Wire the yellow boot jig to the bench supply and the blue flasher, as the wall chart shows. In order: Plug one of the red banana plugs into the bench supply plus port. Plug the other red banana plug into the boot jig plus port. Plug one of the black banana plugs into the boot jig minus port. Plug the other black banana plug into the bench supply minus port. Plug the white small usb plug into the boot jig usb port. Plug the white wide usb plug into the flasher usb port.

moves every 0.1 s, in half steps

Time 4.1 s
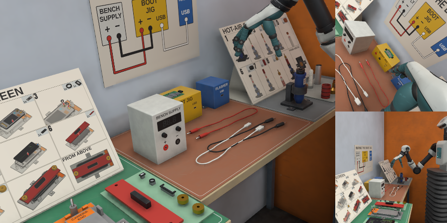C525 R556574502500600500409500542096t515488623i521606624m504606625r487607622l472604602e627588498

R502496498
R502492498
R501478496e504480501
R501460496e506462499
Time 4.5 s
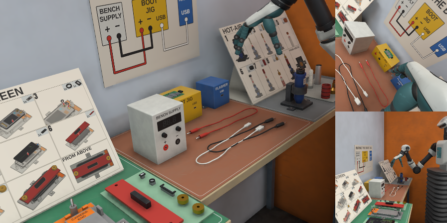C525 R557572502500600499409500542096t515488623i521606624m504606625r487607622l472604602e627586499

R499444496e506448501
R502442498e503446504
R502446498e503450504
R500454498e507456503
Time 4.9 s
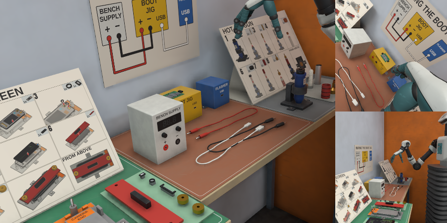C525 R557560502500600500409500542096t515488623i521606624m504606625r487607622l472604602e627575499

R500460498e508458501
R502460498e508458501
R501466496e512462500
R501480496e514474498
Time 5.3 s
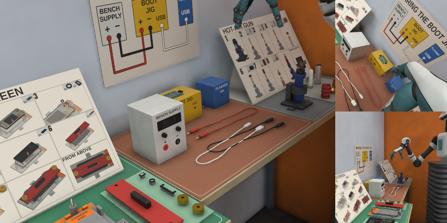C525 R557553502500600499409500542096t515488623i521606624m504606625r487607622l472604602e628567498

hold
hold
R500498498
hold
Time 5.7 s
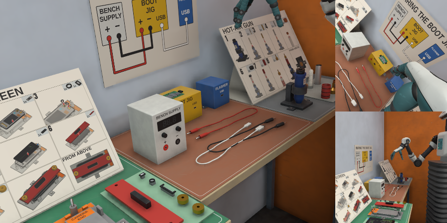C525 R557553502500600499409500542096t515488623i521606624m504606625r487607622l472604602e629566497

hold
B500501500
B501506500
B503513499
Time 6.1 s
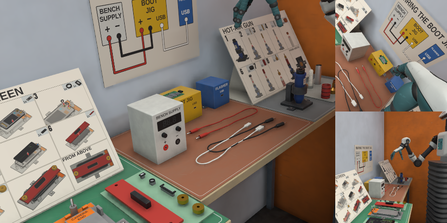C525 R556553502500600499409500542096t515488623i521606624m504606625r487607622l472604602e628566496

B504522498
B506531497
B507538497
B508545496
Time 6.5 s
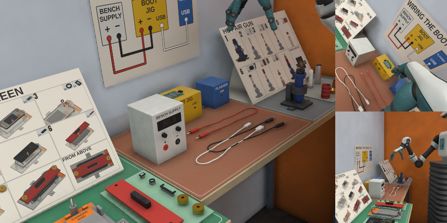C525 R548553490500600499410500543096t515488623i521606624m504606625r487607622l472604602e620566485

B510551496
B511557496
B512562495
B512564495
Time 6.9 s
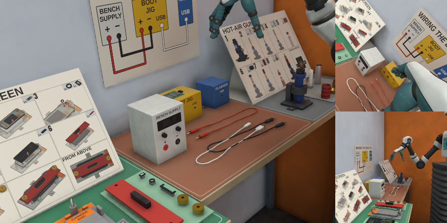C525 R534553470500600499410500544096t515488623i521606624m504606625r487607622l472604602e607566466

B512567495
B513568494
B513568494
B513567495
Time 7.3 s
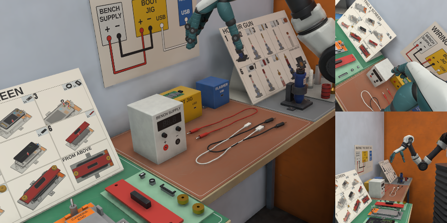C525 R517553448500600499411500546096t515488623i521606624m504606625r487607622l472604602e591565443

B512567495
B512563495
B511558495
B510554495
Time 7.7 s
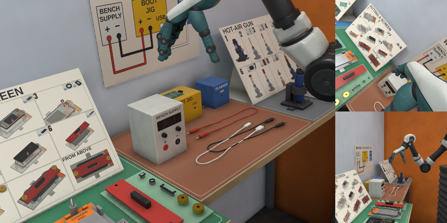C525 R503553430500600500412500547096t515488623i521606624m504606625r487607622l472604602e575565422

B509549496
B508541497
B507534498
B505526498
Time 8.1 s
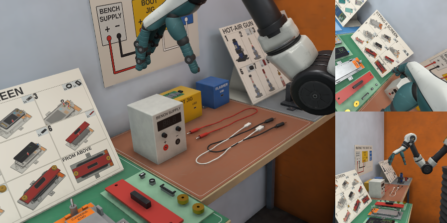C525 R491553415500600500412500548096t515488623i521606624m504606625r487607622l472604602e564565407

B503519498
B501510499
hold
hold
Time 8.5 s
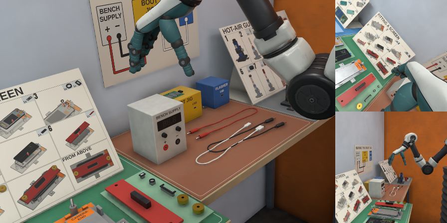C525 R489553412500600500412500548096t515488623i521606624m504606625r487607622l472604602e561565403

hold
hold
hold
hold
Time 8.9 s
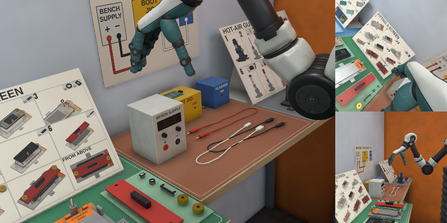C525 R489553412500600499412500548096t515488623i521606624m504606625r487607622l472604602e561565402

hold
hold
hold
Rm500499500
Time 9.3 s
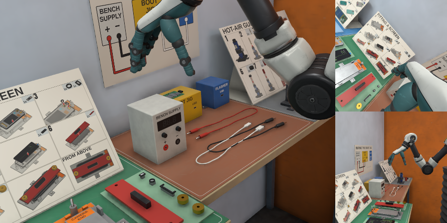C525 R490553412500600499412500548096t515488623i521606624m504606625r487607622l472604602e561565403

Ri498500500m500485500r500492501l500499501
Ri496500500m500453485r500462496l502480507
Ri495500500m501445465r502437471l505448498
Rm502457453r502446450l507437471
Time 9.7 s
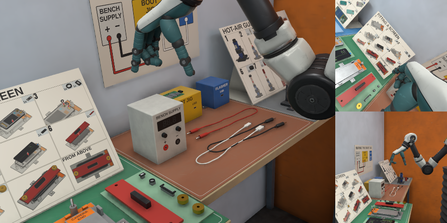C525 R489553412500600499412500548077t515488623i517605624m505554602r488554607l475567607e561565402

Ri498500500m502481463r502472451l505457452
Rr501495472l502486460
Rl501500484
Rr500501497l501500498
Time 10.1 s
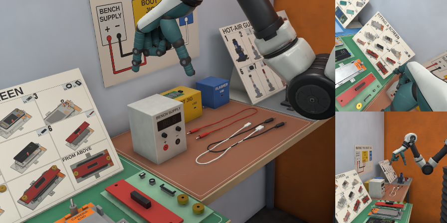C525 R489553412500600500412500548071t515488623i516605624m506543574r490541567l479538562e561565402

Rr500500498l501500498
R499498496l500501497
R499498494498502502500
R497500494496504503500
R497502494494506503500
R495504493492508503500
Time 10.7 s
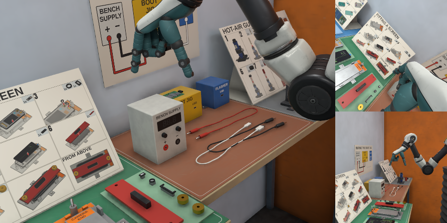C525 R489554412498600497414500550071t515488623i516605624m506543574r490540566l479539560e561566402

R495506493491510505500
R493506493491510505500
R491508493489512506500
R490508489487514506500
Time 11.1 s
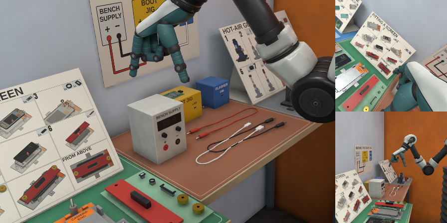C525 R487556411494599490418501557071t515488623i516605624m506543574r490540566l479539560e562567401

R490510489485516508500
R488512490483518509500
R488514490481520509500
R486514490479522509500
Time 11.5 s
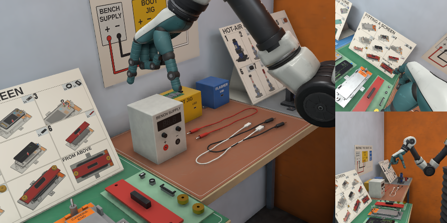C525 R485558409488597481424504565071t515488623i516605624m506543574r490540566l479539560e564569400

R486516488477522511500
R486518488475524512500
R486518488473526510500
R486518488473528510500
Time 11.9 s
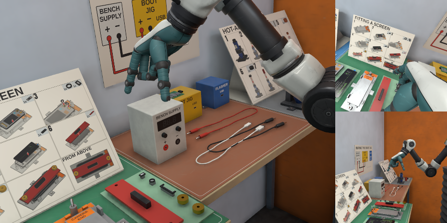C525 R481562407476592468436510576071t515488623i516605624m506543574r490540566l479539560e567571398

R484518488471530512500
R484520488469530513500
R486522488467532511500
R486522490465534511500
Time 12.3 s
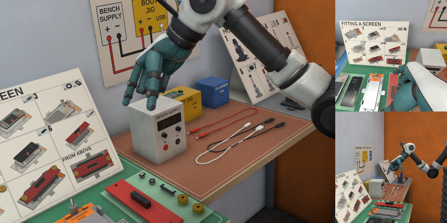C525 R477567404459579454454525585071t515488623i516605624m506543574r490540566l479539560e570573395

R486522490463536511500
R487524492461536512500
R489526492459538510500
R491526493457540510500
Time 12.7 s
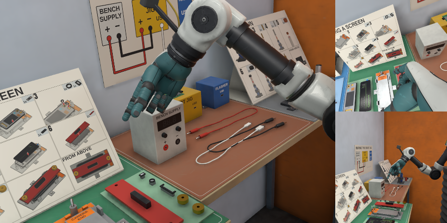C525 R473572402441561448474547584071t515488623i516605624m506543574r490540566l479539560e574576392

R491526493455540511500
R491526495453542511500
R493526497451544509500
R495524497449544510500
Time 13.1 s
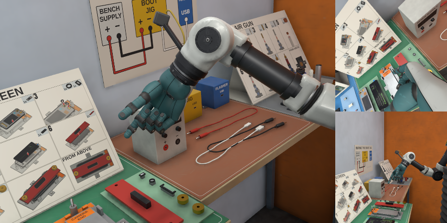C525 R471577402421539452493572569071t515488623i516605624m506543574r490540566l479539560e579578389

R495522497445544512500
R497518496443542514500
R498510498438542517500
R498496500429542523500
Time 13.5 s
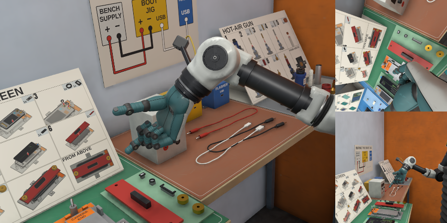C525 R469580402406513468501594534071t515488623i516605624m506543574r490540566l479539560e584580386

R497478507421542528500
R498456514420538532500
R500436524423530538500
R505424534429524539500
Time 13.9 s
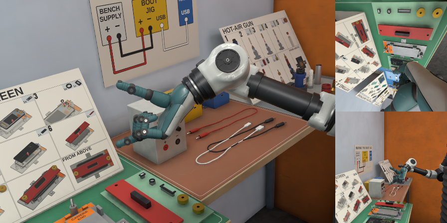C525 R469571407402481496482596481071t515488623i516606624m506543574r490540566l479539560e590580388

R509422545435522538500
R512418555437520538500
R517420562438520535500
R522424570438520535500
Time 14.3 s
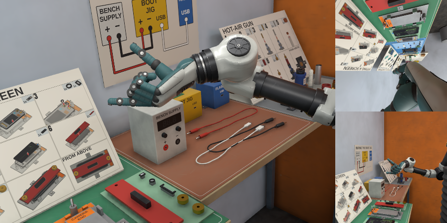C525 R471556417409463520458575449071t515488623i516606624m506543574r490540566l479539560e593579393

R525432577440520533500
R531442584438522531500
R533450590438522529500
R536462594435522528500
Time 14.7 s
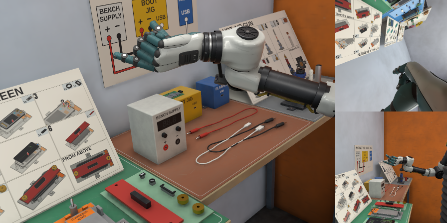C525 R478543438425462555434529430071t515488623i516606624m506543574r490540566l479539560e597577397

R536474596435522526500
R539486597435522524500
R540496595435522524500
R540506591436522521500
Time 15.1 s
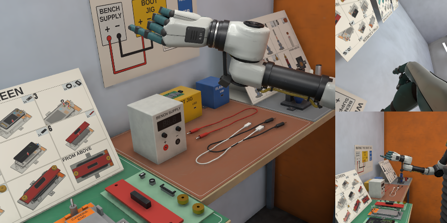C525 R486541457438479576424490435071t515488623i516606624m506543574r490540566l479539560e600574402

R539518587436522517500
R538526581438522515500
R538532577438522515500
R536538569437520513500
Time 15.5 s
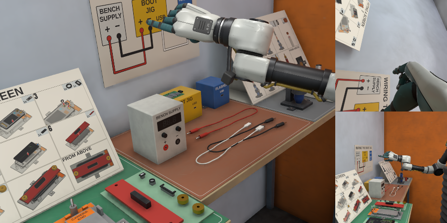C525 R496548478452515586420452464071t515488623i516606624m506543574r490540566l479539560e603572406

R533544560439520511500
R532548552441518511500
R529552544441518509500
R530554538442518506500
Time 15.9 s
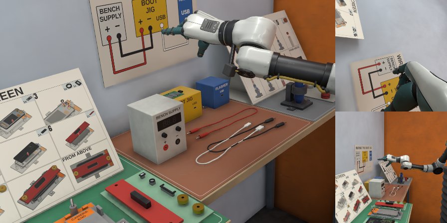C525 R503559489459545579422438494071t515488623i516606624m506543574r490540566l479539560e605569409

R528554528444516506500
R527554520448516506500
R526554512450516503500
R525554506450514503500
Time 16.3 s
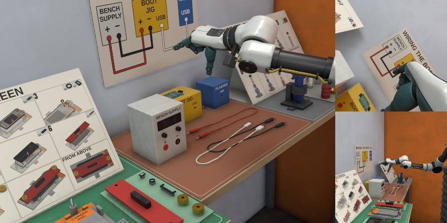C525 R509574495465574557427440532071t515488623i516606624m506543574r490540566l479539560e606567412

R525548502452512501500
R524548497454512501500
R521544493456512500500
R521540489458512500500
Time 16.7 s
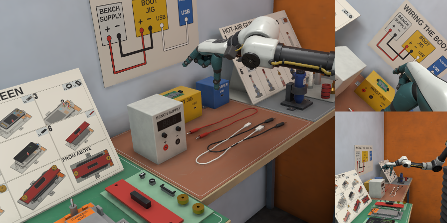C525 R514586494468589533431454556071t515488623i516606624m506543574r490540566l479539560e608564414

R518536485460510500500
R518534483463510497500
R518530483465510497500
R515524482467508499500
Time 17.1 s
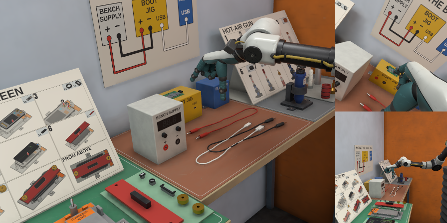C525 R518594490470595509436473572071t515488623i516606624m506543574r490540566l479539560e610562416

R514520482471506498500
R514518482473506498500
R512514482475506498500
R510512484479506497500
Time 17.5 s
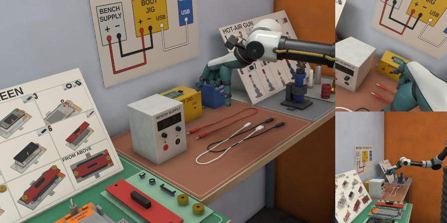C525 R521598486471595492439488578071t515488623i516606624m506543574r490540566l479539560e611561418

R508508487484504498500
R508506487486504498500
R506504489488502498500
R505502491492502499500
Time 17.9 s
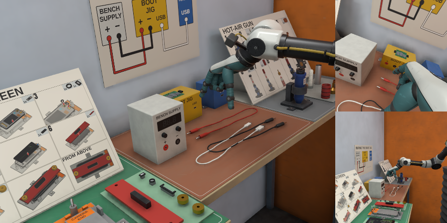C525 R523600484472594482441498581071t515488623i516606624m506543574r490540566l479539560e612560418

R501500494494502499500
R501500494
hold
hold
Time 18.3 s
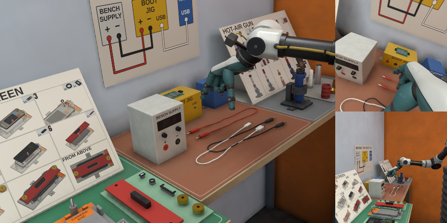C525 R523601483472594480442500581071t515488623i516606624m506543574r490540566l479539560e612560419

hold
R500496498
hold
R499494496
R499492496
R499494496
hold
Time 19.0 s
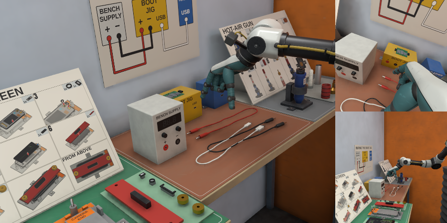C525 R523600483472594480442500581071t515488623i516606624m506543574r490540566l479539560e612559419

hold
R493510505t500508502i500493502
R486524514t500512501i500489501
R477540524t500511501i500488501
R472552530t500510498i500488495
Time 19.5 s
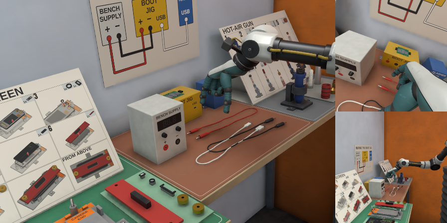C525 R521604485472594480442500581058t515497625i516596626m506543574r490540566l479539560e605562418

R470566531t500509493i500488488
R472572528t500512486i500487483
R481572519t501511484i501490487
R488564514t501512488i501490493
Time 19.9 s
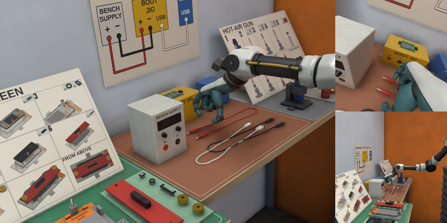C525 R515620492472594479442501581033t516512612i516578609m506543574r490540566l479539560e589564416

R493554509t501513494i501490498
R495542505502502502500i501490500
R498522500t501509499i501495500
R500504498t500502500i500499500
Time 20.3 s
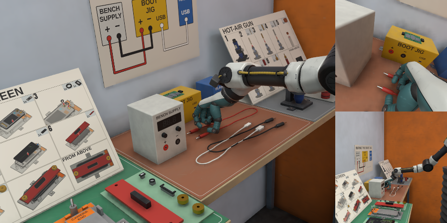C525 R514630493472594480442500582015t517525606i517567608m506543574r490540566l479539560e581562416

Rt500500499i501496498m500500499r500500499l500500499
Rt500499500i500498500m500501500r500500501l500499500
Rt500502500r500500501
Rt500504499i500497499m500501500r500501500l501500500
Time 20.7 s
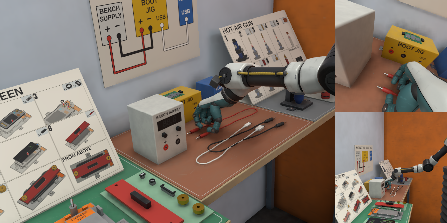C525 R514630494472594480442500582013t517526606i518565607m506543574r490540566l478539559e581562416

Rt501511496i502489495m500500497r500500497l501501498
R503496495t500502499i500498499m500499500r500500499l500501500
Rt500498501i499504502m500500501r500500501l500500501
Rt500495503m500500502
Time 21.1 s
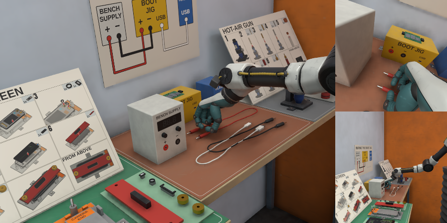C525 R514630493472594480442500582006t517531605i518561606m506543573r490540565l479539559e581562416

Rr500500501
hold
hold
R500506498
R500516498
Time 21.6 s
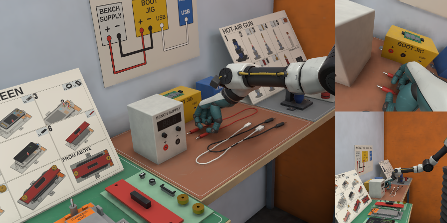C525 R514631494472594480442500582011t518529607i517565608m506544574r490540566l479539560e580562416

R499518496
R501514496502498498500
R501510496
R501506496
